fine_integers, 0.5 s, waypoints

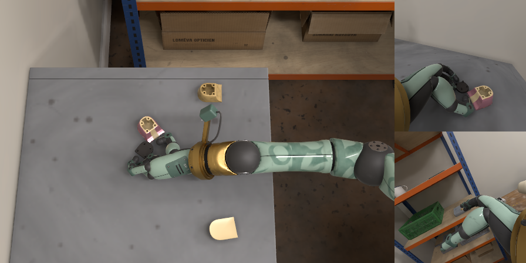R 454 56 327, 51 81 -28, 85 -53 1, 81, tips 13 -10 103, 18 89 104, 3 90 105. L 300 674 0, 60 50 -63, 63 -77 -1, 25, tips 14 -13 90, 14 -65 91, 5 -37 63. Camera -105 582 1109, 37 0 -93, 0 -100 0
45388,5640,32703,-18597,-10438,-14112,8060,1258,-1032,10331,1784,8896,10429,337,8961,10529,30037,67429,-15,-24438,-8663,-11700,2543,1387,-1296,9015,1394,-6527,9095,522,-3672,6265

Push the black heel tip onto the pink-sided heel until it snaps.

45409,5673,32687,-18593,-10439,-14119,8060,1258,-1031,10331,1784,8896,10429,337,8961,10529,30104,67379,-280,-24547,-8582,-11626,2012,1409,-1693,9016,1306,-6140,9189,522,-3673,6277
